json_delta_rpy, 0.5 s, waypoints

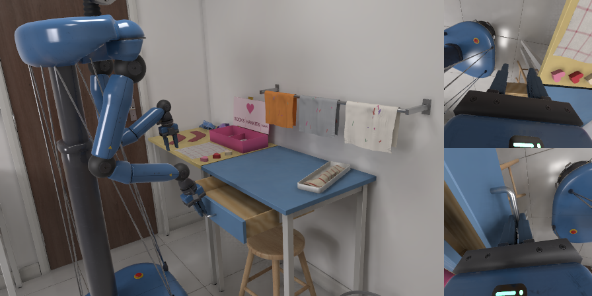R 313 -217 713, 36 0 -93, -93 -1 -36, 10. L 391 236 896, 9 0 -100, 100 0 9, 40. Base. Camera -318 -1520 1431, 48 83 -29, 85 -52 -7

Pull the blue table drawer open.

{"right": {"position": {"x": -19.0, "y": 0.5, "z": 1.8}, "rotation": {"roll": 0.4, "pitch": 1.0, "yaw": -0.1}, "grip": 0.00}, "left": {"position": {"x": -2.3, "y": 0.2, "z": 0.9}, "rotation": {"roll": 0.0, "pitch": -0.1, "yaw": 0.0}}, "base": {"forward": -0.3, "left": 0.1, "turn_left": 0.0}}
